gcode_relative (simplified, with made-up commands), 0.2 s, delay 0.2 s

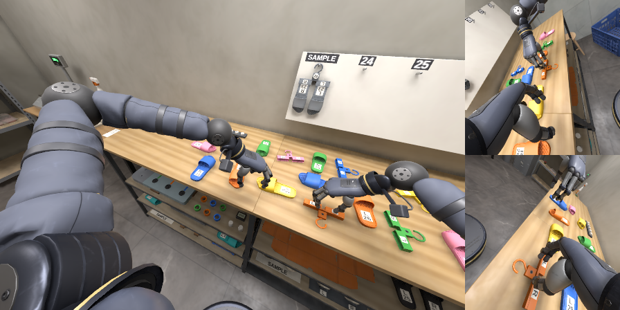R 540 -110 62, -1 0 -100, 0 100 0, 39, tips 15 20 124, 24 74 125, 6 74 125, -10 40 66, -21 39 60. L 458 140 130, 0 0 -100, -50 86 0, 60, tips 15 -10 124, 24 -84 125, 6 -84 125, -10 -40 66, -21 -39 60. Base. Head 28 40. Camera 125 40 542, 68 36 -64, 47 -88 0

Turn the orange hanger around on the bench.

T1 G91 G1 X-0.2 Y-0.7 Z-13.8 A0.0 B0.0 C0.0 S39.2
T2 G91 G1 X0.0 Y0.0 Z0.0 A0.0 B0.0 C0.0 S59.9
